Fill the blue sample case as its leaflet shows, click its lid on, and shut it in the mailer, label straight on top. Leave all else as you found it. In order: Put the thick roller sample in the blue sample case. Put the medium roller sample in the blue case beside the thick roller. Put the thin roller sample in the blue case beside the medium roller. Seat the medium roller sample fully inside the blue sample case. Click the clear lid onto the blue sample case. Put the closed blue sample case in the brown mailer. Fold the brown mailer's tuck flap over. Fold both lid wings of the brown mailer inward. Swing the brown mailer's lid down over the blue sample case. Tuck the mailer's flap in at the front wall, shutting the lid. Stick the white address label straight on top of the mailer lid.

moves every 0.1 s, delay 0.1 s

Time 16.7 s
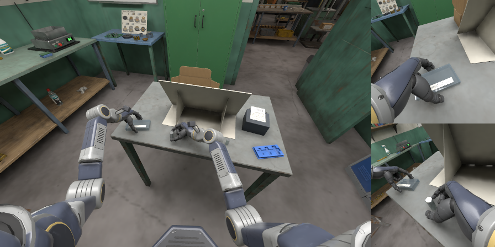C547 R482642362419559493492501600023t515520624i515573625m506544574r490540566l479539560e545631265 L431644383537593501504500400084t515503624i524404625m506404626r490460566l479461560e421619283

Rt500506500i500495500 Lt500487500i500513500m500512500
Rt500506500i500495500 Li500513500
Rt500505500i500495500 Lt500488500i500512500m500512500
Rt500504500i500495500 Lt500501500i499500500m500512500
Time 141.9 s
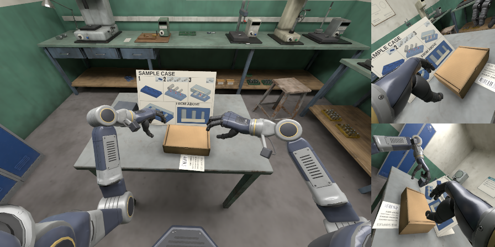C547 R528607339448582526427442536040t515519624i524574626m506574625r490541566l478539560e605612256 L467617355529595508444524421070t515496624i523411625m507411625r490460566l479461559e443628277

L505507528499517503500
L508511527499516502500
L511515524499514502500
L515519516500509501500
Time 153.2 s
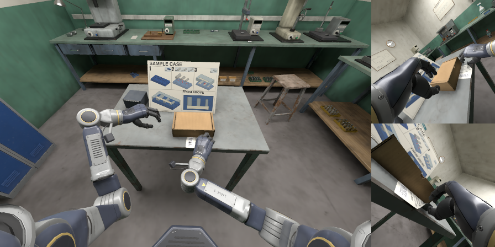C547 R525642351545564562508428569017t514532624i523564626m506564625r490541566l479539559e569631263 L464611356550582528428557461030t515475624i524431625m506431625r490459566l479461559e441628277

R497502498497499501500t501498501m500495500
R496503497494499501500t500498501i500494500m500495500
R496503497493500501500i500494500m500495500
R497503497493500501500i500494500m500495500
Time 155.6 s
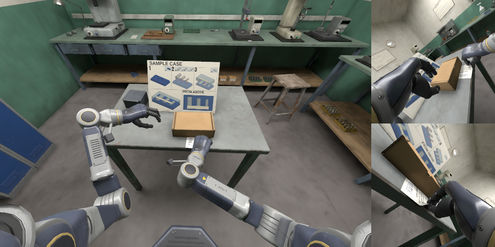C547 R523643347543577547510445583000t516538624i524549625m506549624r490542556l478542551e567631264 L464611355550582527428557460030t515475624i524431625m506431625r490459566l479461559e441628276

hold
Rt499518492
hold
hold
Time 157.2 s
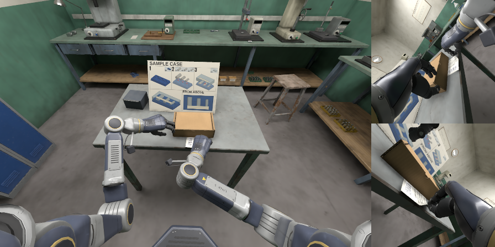C547 R522641347543577547509444582000t513539623i521548625m505547624r490543556l478542551e567631265 L478628355540585534414547482030t515475624i524431625m506431625r490459566l479461559e445632270

Rm500496498 L526518503505504505500
Rt503509497i500500499m500497499 L522512506
L516506508501500500500
Rt503511496i499498499m500496498 L510503508
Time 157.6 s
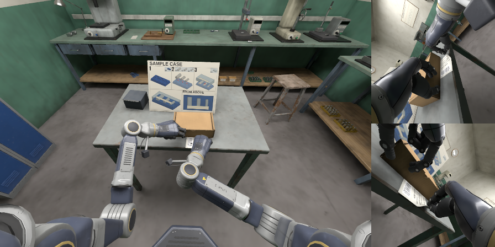C547 R522641347543577547510444582000t513540623i522545624m506548624r490543556l478542551e567631265 L491638357534586539408539493030t515475624i524431625m506431625r490459566l479461559e447632269

Rt503514495i498492498m500494497 L505501508
Rt503515494i498493497m499493496 L502499505
Rt503515494m499493496 L500499502
Ri498494497
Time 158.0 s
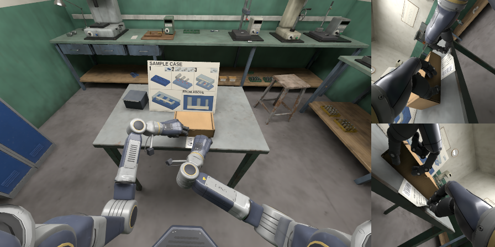C547 R522641347543577547509444582000t514542623i523547624m506548624r490543556l478542551e567631265 L494639361534585539408539493030t515475624i524431625m507431625r490459566l479461559e447631271

L500499499
L500499502m499499500
L499497506
L497496504m499498501
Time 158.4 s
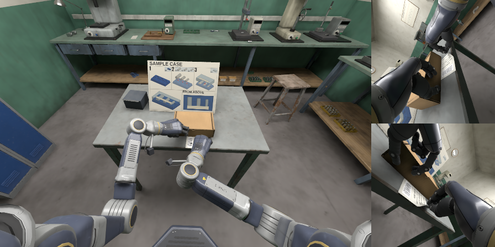C547 R522641347543577547509444582000t514542623i523547624m506548624r490543556l478542551e567631265 L494639361534585539408540493030t515475624i524431625m506431625r490459566l479461559e447631272

L494496497
Rt503511496i498493497m500495497 L489492493499498498500
Rt502505499i499497499m500498499 L484486493496496495500m501501499
Rt502504499i499499500 L480479497493494492500
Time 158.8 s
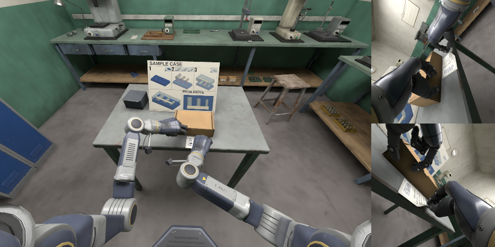C547 R522641347543577547509444582000t514542623i523547624m506548624r490543556l478542551e567631265 L491637361534585539409541492031t515475624i524431625m506429626r490459566l479461559e447631272

Rt502506498i499498499 L477474502490492490500
Rt502508497i499496498m500496498 L476472505489491489500
Rt502510496i498492497m500495497 L476472505489491489500
Rt502512495i498492497m500494497 L479475504491492490500
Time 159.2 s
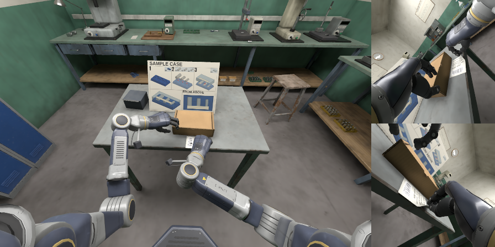C547 R522641347543577547509444582000t514542623i523548625m506548624r490543556l478542551e567631265 L482627361543584532417551476030t515476624i524431625m507431625r490459566l479461559e445630274

Rt503514494i497491496m499493496 L483480504493494492500
Rr500501500 L489487502495496495500
Rt502512495i498494497m499494497r500501499l500501499 L495493501497498497500
Rt502506498i499496498m500497499
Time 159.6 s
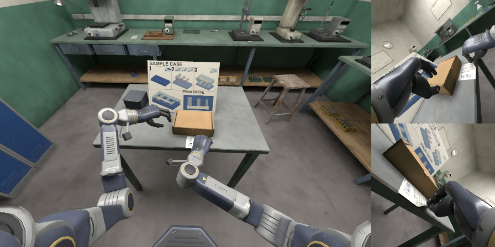C547 R522641347543577547509444582000t514542623i523546624m506548624r490543556l478542551e567631265 L474618363550582527427557462030t515476624i524431625m507431625r490459566l479461559e443628278

Rt502504499 L500499499
Ri498496499m500497499l500499500
Rt502506499
Rt502508497i498499499m500497498r500500501l501499501
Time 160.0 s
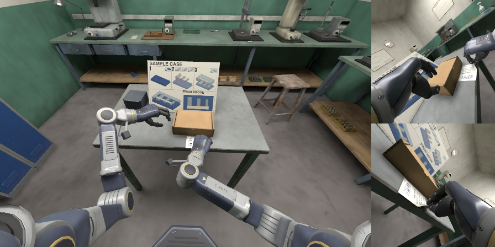C547 R522641347543577547509444582000t514541623i524546624m506548624r490543555l478542550e567631265 L474617363551582527428557461030t515476624i524431625m507431625r490459566l479461559e443628278

Rt502510496i497494497m500495497
Rt502512495
Rt502514494i498494497m499494496
Rt503515494i497491496m499492496
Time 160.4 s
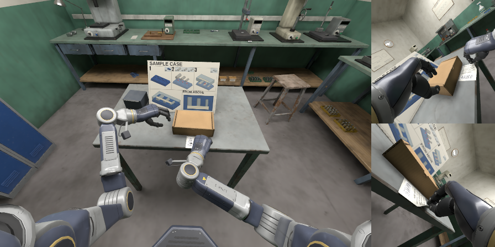C547 R522641347543577547509444582000t514542623i523547624m507548624r490543556l478541551e567631265 L474617363551582527428557461030t515476624i524431625m507431625r490459566l479461559e443628278

Rt502511495i498494497m499495497r500499501l500500501
R500499499t502501499i501503500m500504500r500500503l500500503
R500498498t501491501i502512502m500512501r500498508l501498507
Rt501489502i502514502m500513502r500498505l500498504
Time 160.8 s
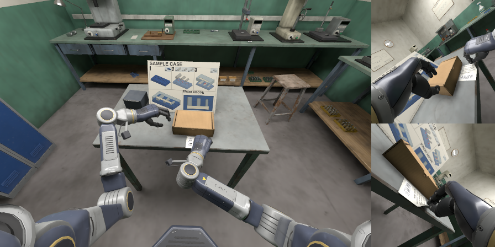C547 R522641347543577547509444582000t514542622i523548624m506549624r490543557l478541552e567631265 L474617363551582527428557461030t515476624i524431625m507431625r490459566l479461559e443628278

R501498498i500510501r500499503l500499503
R501498498501499501500t500496501r500500502l500500502
R502499497504497504500
R503501496506494506500r500500502
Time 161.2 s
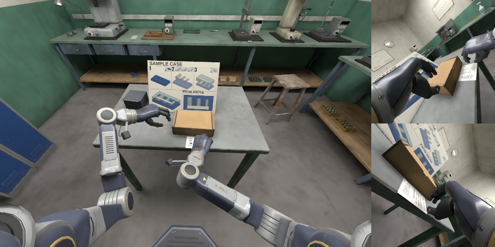C547 R522640346543577547509444582014t515532624i524561626m506561626r490541563l478540557e567631264 L474617363551582527428557461030t515476624i524431625m507431625r490459566l479461559e443628278

R503502496507493507500m500499499l501500501
R502501497507493507500r500499501
R502503500505495505500r500499501
R502506503
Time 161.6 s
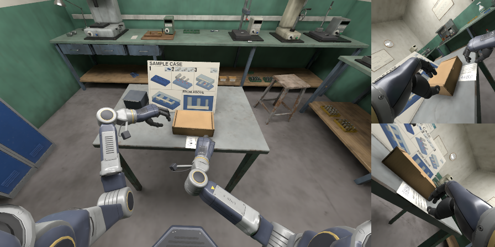C547 R523641346530575559508437577014t515532624i524562626m506561625r490541565l479540559e571633252 L474617363551582527428557461030t515476624i524431625m507431625r490459566l479461559e443628278

R502506505
R501502506t500502500i500497499m500499500
Rt500505500i500493499m500495500
R500501500i500494500
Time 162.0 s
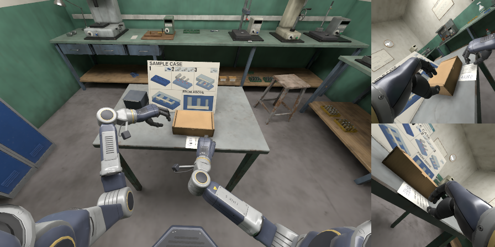C547 R523643348527575560507436576014t515532624i524561626m506561625r490540566l479540559e572633252 L474618363551582527428557461030t515476624i524431625m507431625r490459566l479461559e443628278

Rt500505500i500495500m500495500
R501501498t499505500i500495500m500495500
R501502498i500495500m500495500
R500502498t500505500m500496500
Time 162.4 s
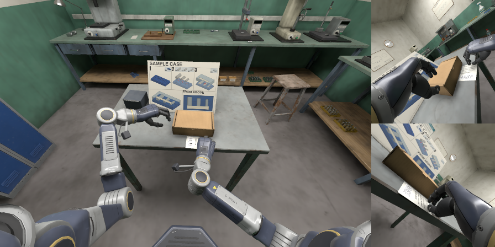C547 R523644348527575560507436576001t515538625i524554626m506555625r490540566l479540559e572633252 L474617363551582527428557461030t515476624i524431625m507431625r490459566l479461559e443628278

Rt501504499i499497499m500498499
Rt501512496i498494498m500495498r500500498l500500499
Rt502518493i497491497m499492496r500500497l500500497
Rt501508497i499496498m500496498l501500497
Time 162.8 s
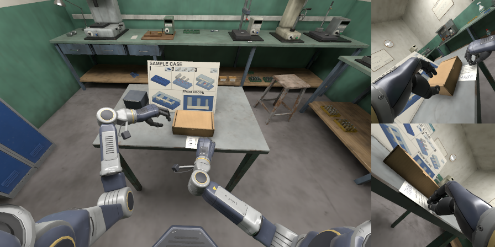C547 R523644348527575560507436576000t515542624i524550625m506551625r490540565l479540559e572633252 L474617363551582527428557461030t515476624i524431625m507431625r490459566l479461559e443628278

Rt500502499i500498499m500499499r500500497
Ri500499499r500500497l500500498
Rt501504499m500499500r500501498
Rt501505499m500498500
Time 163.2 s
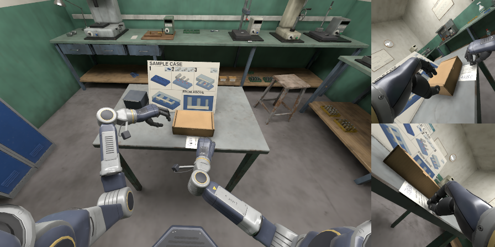C547 R523644348527575560507436576000t514541624i523548625m506550625r490540561l479540556e572633252 L474617363551582527428557461030t515476624i524431625m507431625r490459566l479461559e443628278

hold
Rt501504499i500502500r499500501l500500501
Rt500503499m500499499r500500502l500500502
Ri501502500r500500502
Rr500500502
Rt501504498
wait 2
R500495498t500505499i500501500m500498500
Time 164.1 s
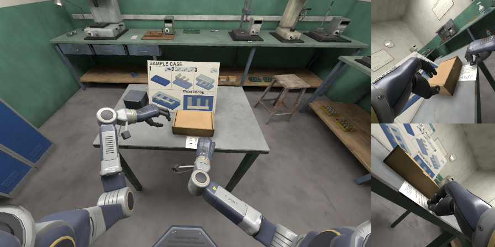C547 R523644348527575560507436576000t514541624i524548625m507550625r490541563l478540557e572633252 L474617363551582527428557461030t515476624i524431625m507431625r490459566l479461559e443628278

R500491496501500501500t500503499i501504501m500501500
R501492493503499501500t500496500i501507500m500507500r500500501l500500501
R501496490506498502500t500489500i501511500m500513500r500500502l500500502
R501499489508497502500t500488500i501515500m500512500r500500502e517494499
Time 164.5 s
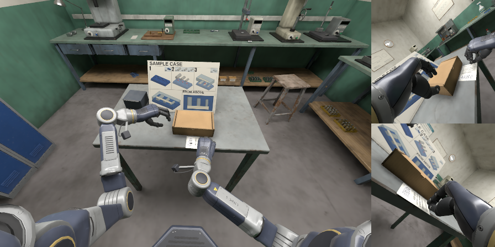C547 R523642347526575561508435576000t514541624i524549625m507551625r490541563l478540557e573633251 L474617363551582527428557461030t515476624i524431625m507431625r490459566l479461559e443628278

R501502489508497502500i500512500r500500502
R501507492505498502500l501500501
R501512496502499501500t501500500i499501500
R500511501
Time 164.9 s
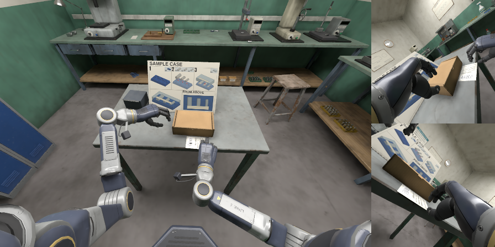C547 R523643343521568570507427568020t514529624i524564625m507564625r490541566l478540559e581630252 L474618363551582527428557461030t515476624i524431625m507431625r490459566l479461559e443628278

R500509504
R500504506
R501499506
R500496503
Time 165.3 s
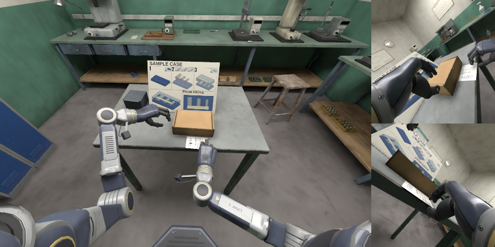C547 R523647345521568571507427568019t515530624i524564625m507564625r490541566l479539559e580630252 L474618363551582527428557461030t515476624i524431625m507431625r490459566l479461559e443628278

R500494501
R500493500t500501500
R500493500
R501493502t500503500
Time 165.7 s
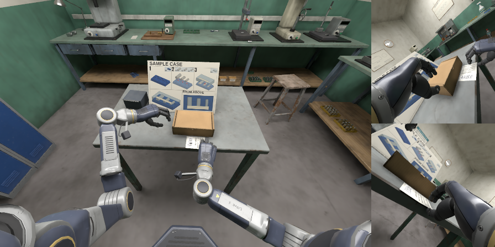C547 R523645346521568570507427568022t515527625i524564625m507564625r490541566l479539559e580630252 L474618363551582527428557461030t515476624i524431625m507431625r490459566l479461559e443628278

R501494503t500504500
R501496505497500500500t501505499
R501498506495500500500t501506499
R502499507493500501500t501506499
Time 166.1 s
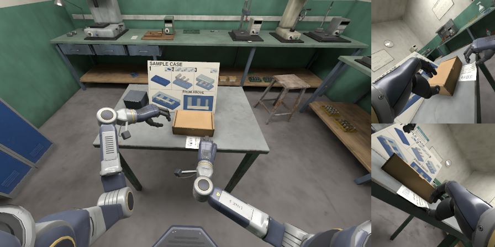C547 R523642347521569569507428570023t514526625i524564625m507564625r490541566l479539559e579631252 L474617363551582527428557461030t515476624i524431625m507431625r490459566l479461559e443628278

R501500507493500501500
R501501505495500500500t502503500e490504497
hold
Rt502497501
